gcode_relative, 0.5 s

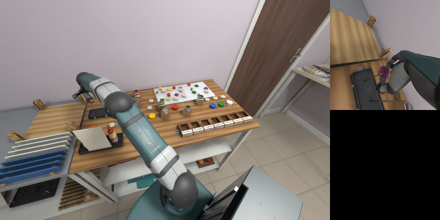R 818 65 985, 3 -5 -100, 99 14 2, 16, tips 17 26 106, 18 68 108, 6 45 63. Base. Head -42 44. Camera 1 118 1521, 54 -48 -69, -67 -74 0

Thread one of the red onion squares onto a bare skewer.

G91 G1 X-0.9 Y1.9 Z-9.4 A11.3 B1.3 C-14.3 S0.3
